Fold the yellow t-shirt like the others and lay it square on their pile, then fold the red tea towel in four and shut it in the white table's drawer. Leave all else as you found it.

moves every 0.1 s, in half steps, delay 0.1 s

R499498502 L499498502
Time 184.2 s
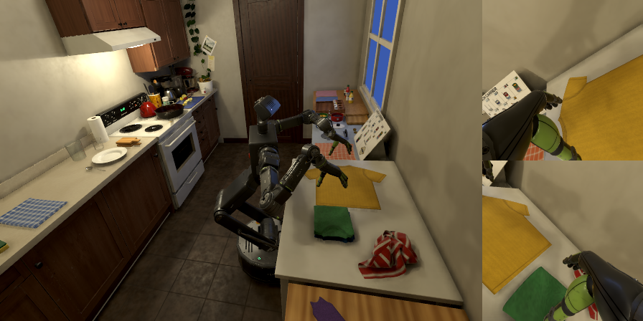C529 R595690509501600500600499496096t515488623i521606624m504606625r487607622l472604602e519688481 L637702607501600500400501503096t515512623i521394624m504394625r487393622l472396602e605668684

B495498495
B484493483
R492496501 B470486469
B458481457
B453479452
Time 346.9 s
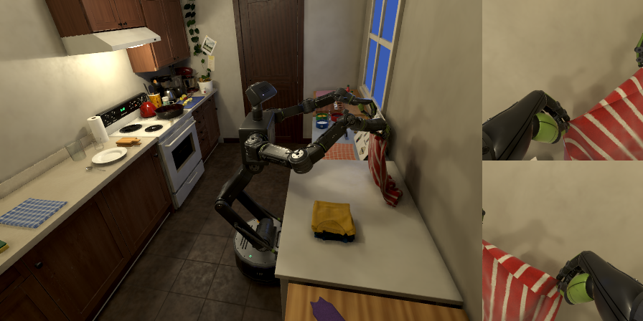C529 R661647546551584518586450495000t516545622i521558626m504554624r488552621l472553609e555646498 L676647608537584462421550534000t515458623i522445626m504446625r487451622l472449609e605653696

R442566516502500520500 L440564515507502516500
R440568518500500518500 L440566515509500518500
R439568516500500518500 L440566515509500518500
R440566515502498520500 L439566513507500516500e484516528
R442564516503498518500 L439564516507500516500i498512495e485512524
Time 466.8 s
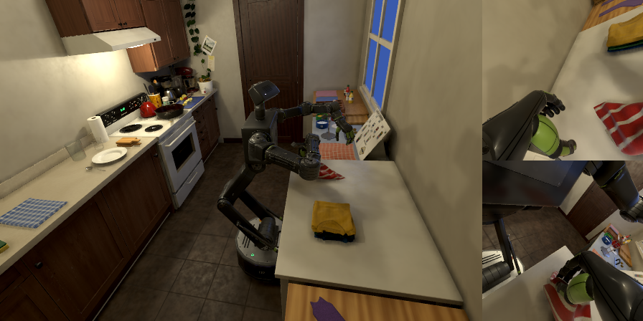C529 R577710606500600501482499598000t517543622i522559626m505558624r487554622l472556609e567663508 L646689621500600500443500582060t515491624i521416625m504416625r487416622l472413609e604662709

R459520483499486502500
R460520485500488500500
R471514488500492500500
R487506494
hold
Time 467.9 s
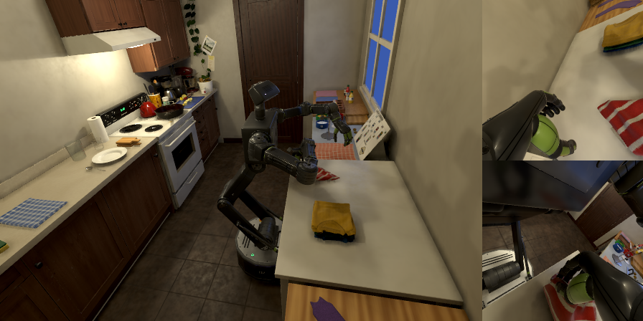C529 R569715602499600500472499596000t517543622i522559626m505558624r487554622l472556609e564667505 L641692622500600500446500584060t515491624i521416625m504416625r487416622l472413609e602663711

L446528504500508500500
L448528503500508500500
L448528503500510500500
L445526503502510501500
R497498500 L445528503502510501500
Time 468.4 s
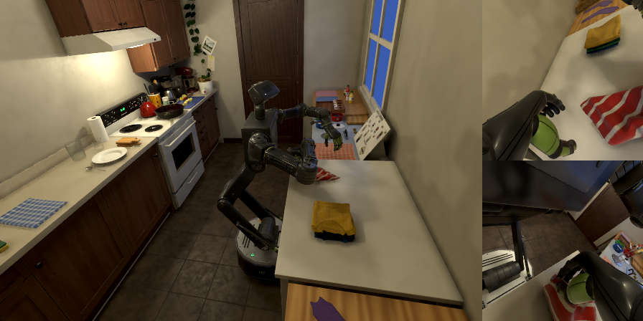C529 R569715602499600500472499596000t517543622i522559626m505558624r487554622l472556609e564667505 L627700623501600500453500588060t515491624i521416625m504416625r487416622l472413609e598667717

L448528503499510502500
L448526503499508502500
L446526504500508500500
L446526504500510500500
L451526503500510500500e488504511
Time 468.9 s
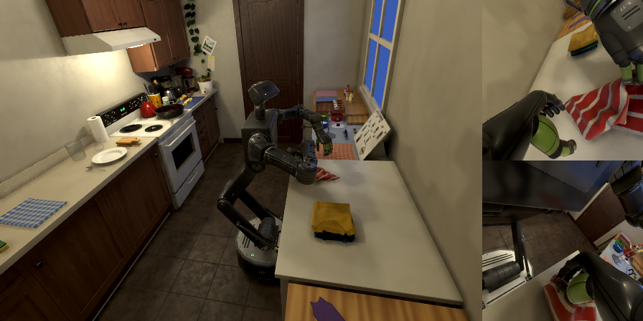C529 R568715602499600500472500596000t517543622i522559626m505558624r487554622l472556609e564667505 L613708624500600500461500592060t515491624i521416625m504416625r487416622l472413609e593670721

L469516502
hold
hold
hold
hold
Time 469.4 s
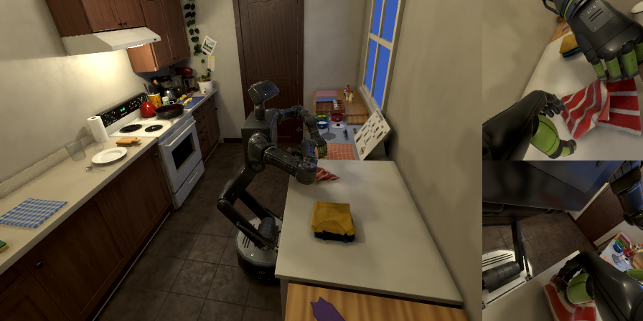C529 R568715602499600500472500596000t517543622i522559626m505558624r487554622l472556609e564667505 L606712625500600500465500594060t515491624i521416625m504416625r487416622l472413609e591670723

L492510501488496495500t500499500i500501500m500501500r500501500l500501500
L483520504478494492500t500497500m500500501r500502500l500503500
L479524506475492489500t501493500i500503500m500501500
R497498500498500499500 L480524504475492489500t500497500i500503500m500503500r500503500l500503500
L482524503477492491500t500494500i500504500m500502500
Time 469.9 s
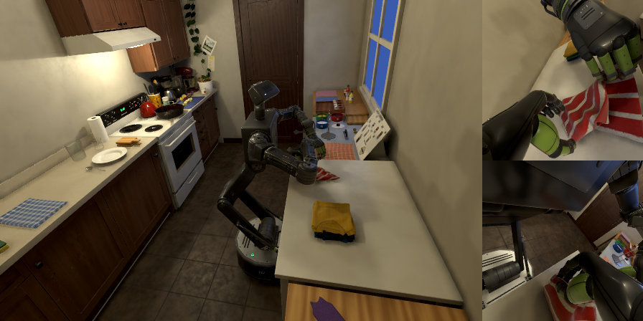C529 R568715602500600500472500596000t517543622i522559626m505558624r487554622l472556609e564667505 L604715625505599488462514591057t515488624i521417625m504416625r487417622l472416610e584673729

L485522503478494489500t500499500m500504500r500503500l500502500
L486520501479494490500t500495500i500502500m500501500
L486520501479494490500t500499500i500502500m500504500r500502500l500502500
L489520501481494492500t500496500i500502500m500501500
L489520501482494490500t500501500i500502500m500504500r500503500l500503500
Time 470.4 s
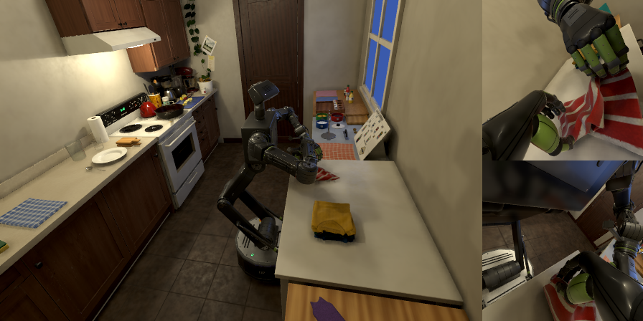C529 R569715602500600500472500596000t517543622i522559626m505558624r487554622l472556609e564667505 L601722625516593468459536584047t515483624i521421625m504420625r487420622l472418610e573676736

L493518499482494490500t500496500i500502500m500501500r500502500
L493516499485494490500t500499500i500502500m500503500r500503500l500503500
L494514498487496491500t500495500i500502500m500501500
L494514498488496492500t500501500i500502500m500503500r500502500
L495514496488496492500t500497500i500502500m500501500
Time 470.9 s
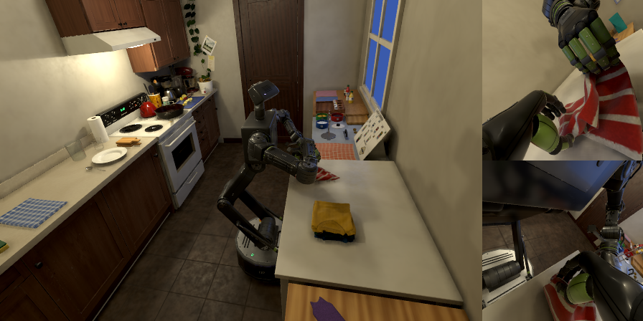C529 R568715602500600500472500596000t517543622i522559626m505558624r487554622l472556609e564667505 L599727625525586455458551575041t515480624i521424625m504424625r487424622l472422610e564682738

L497514497488496492500t500501500i500501500r500502500l500501500
L497512497490496494500t500495499i500502500r500501500
L497512497490496494500t499500500i500501500r500501500l500502500
L497510495492496494500t500496500i500502500m500501500r500501500
L498510496494498495500t500502500i500501500m500502500
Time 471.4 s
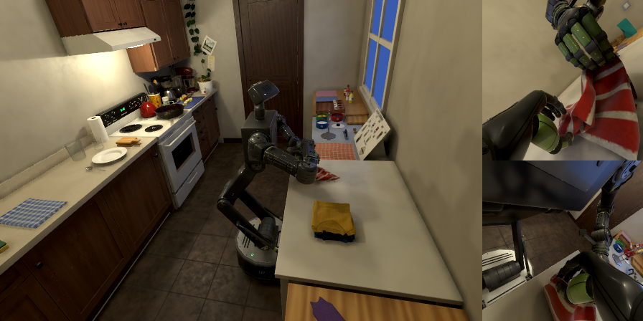C529 R568715602500600500472500596000t517543622i522559626m505558624r487554622l472556609e564667505 L599730624531579447459561568036t515477624i521427625m504425625r487426622l472423610e554691737

Lt500502500i500500501
Li500499500
L498498499
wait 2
L501502496
L502506491e508508494
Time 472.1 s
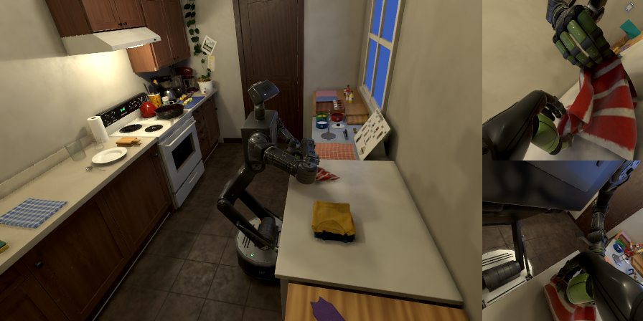C529 R568715602500600500472500596000t517543622i522559626m505558624r487554622l472556609e564667505 L599732623533577445460564566037t515479624i521427625m504427625r487426622l472424610e550695736

L503508490e508508494
L502506491e506508492
L502506491e505510494
L502506491e505510494
L502502494e504506495
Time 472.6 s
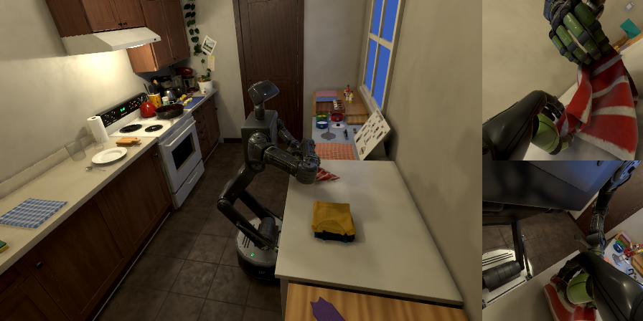C529 R568715602500600500472500596000t517543622i522559626m505558624r487554622l472556609e564667505 L600734621533577445460564566037t515479624i521427625m504427625r487426622l472424610e551697734

Le501502498
hold
hold
Lr500504500l500504500
Lt501492499i500504500m500502500r500505500l500505500
Lt502484497i500508499m500504499
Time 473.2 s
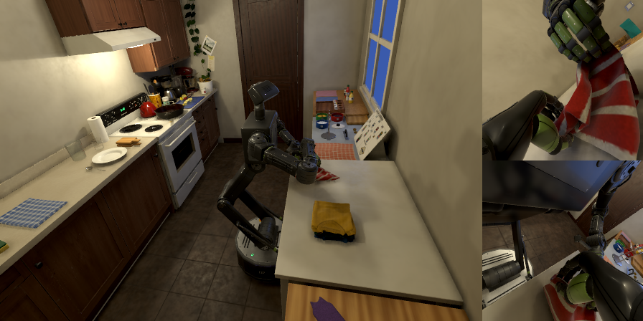C529 R568715602500600500472500596000t517543622i522559626m505558624r487554622l472556609e564667505 L601735620533577445460564566037t515479624i521427625m504427625r487428622l472426610e552698733

Lt500499500i500502500m500502500r500499500l501499500
Lt500497500i500503500m500502500r500503500l501503500
Lt500494499i500504499m500504500r500504500l500504500
Lt501489498i500506499
Lt501490498i500506499m500504499r500504500l500504500
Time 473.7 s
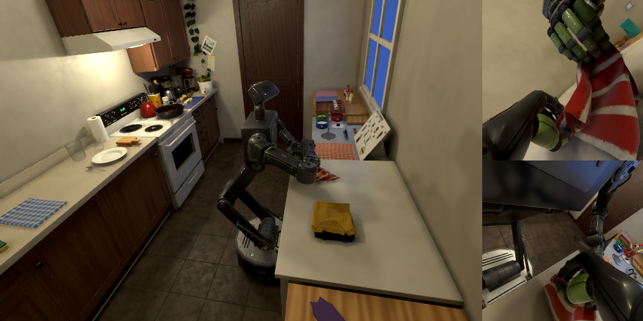C529 R568715602500600500472500596000t517543622i522559626m505558624r487554622l472556609e564667505 L600735620533577445460564566020t516468623i521434625m504432625r487434622l472432610e552698733

Lt500493498i500505499m500504499r500504500l500504500
hold
Lt500495498i500504499m500504499r500503500l500503500
Lt501493498i500505499m500504500
Lt501492498i500505499r500502500l500502500
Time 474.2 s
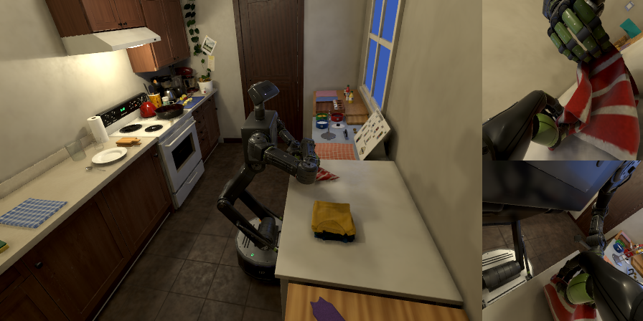C529 R568715602500600500472500596000t517543622i522559626m505558624r487554622l472556609e564667505 L601735620533577445460564566004t516458620i521441623m504437624r487438622l472437610e552698733

Lt501492498i500505499m500503500r500502500
Lt501491497i499507498m500504499r500503500l500503500
Li499508498m500504499r500503500
Lt501491496i499509497m500504499r500503500l500503500
Lt501490496
Li500509497l500502500
Lm500504499r500501500
Lt501489496i500510497
Lr500501500l500501500
Lr500502500
Lt501488495i499511496m500505498l500502500
L500500500
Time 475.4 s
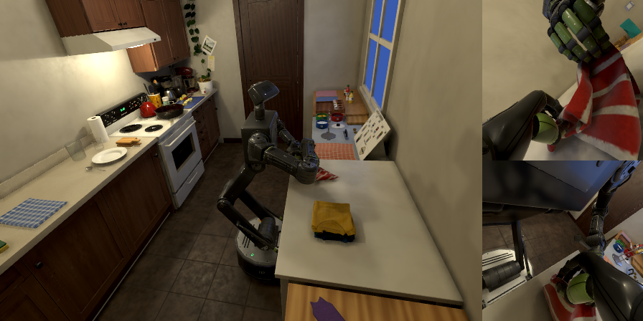C529 R568715602500600500472500596000t517543622i522559626m505558624r487554622l472556609e564667505 L601735620533577445460564566000t516456621i521441625m504442624r487445622l472443610e552698733

hold
hold
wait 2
R498496496500498500500 L500482494503500503500
R497494492500496500500 L500470494510498506500
R498492487500496500500 L503468497516498509500
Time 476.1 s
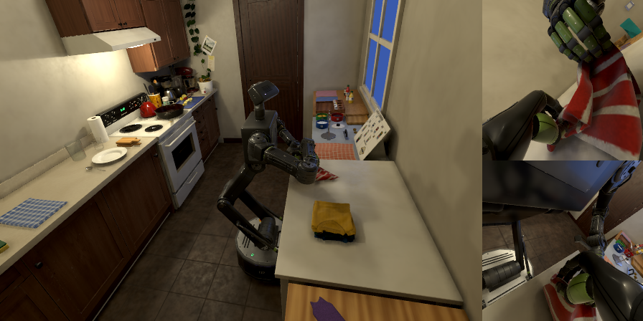C529 R568715602500600500471500596000t517543622i522559626m505558624r487554622l472556609e564667505 L601734620533577446460563566000t516456621i521441625m504442624r487446622l472444610e554697734

R497490485500494500500 L504470495516500509500e562456498
R497488485500494500500 L504468493513500509500e555464491
R499488486502494501500 L503468490513498509500
R497488485500494500500 L503468490513498509500
R497488485500492500500 L505466488513500509500
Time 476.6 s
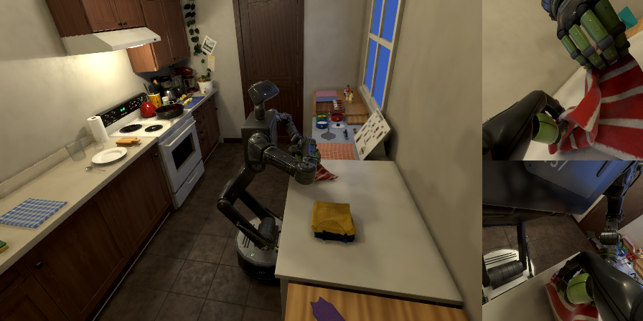C529 R568712599500600500467500594000t517543622i522559626m505558624r487554622l472556609e562665503 L602726619527586457454550573000t516456621i521441625m504442624r487446622l472444610e570687733

R499486483501492498500 L506464487515500507500
R503484481500490500500 L507462485516498509500
R504482480500488500500 L509462484515498510500
R507480477500488500500 L510460482515498510500
R511480475500488500500 L513460479515498510500
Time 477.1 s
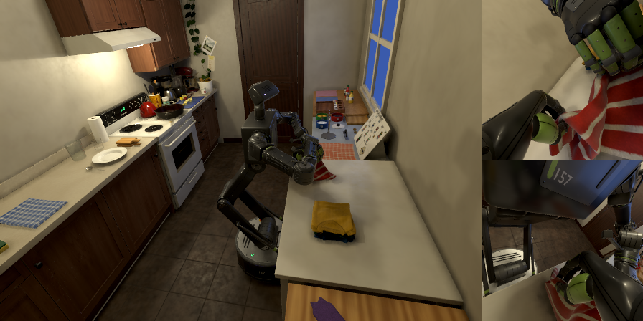C529 R569709594500600500458500591000t517543622i522559626m505558624r487554622l472556609e560664501 L604717616520593470449536578000t516456621i521441625m504442624r487446622l472444610e582684726

R513478472500486500500 L514458478515496510500
R515476470500486500500 L515458476513496509500
R515476470500488500500 L516460475513498509500
R517476470500488500500e494486492 L518464473513498509500
R519478469500488500500e494484492 L519464472512496508500t501487494
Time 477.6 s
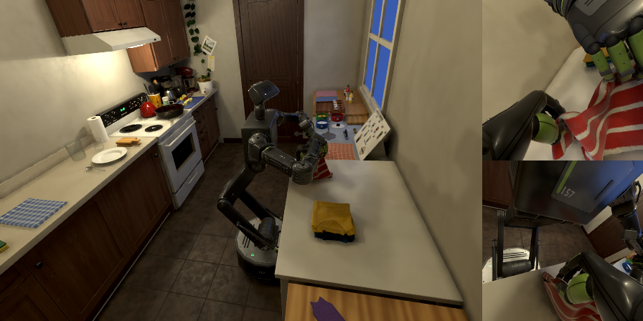C529 R574703586500600500448500585000t517543622i522559626m505558624r487554622l472556609e558662499 L609706610511598483444520580000t516456621i521441625m504442624r487446622l472444610e597679713

R517480467500490500500 L519466472509496505500e537472450
R519480466500492500500 L519470472507496504500
R520480464500492500500 L517474470507496504500
R518480463500494500500 L519478469506496505500r500501500
R521480460498494499500 L523478464505496504500
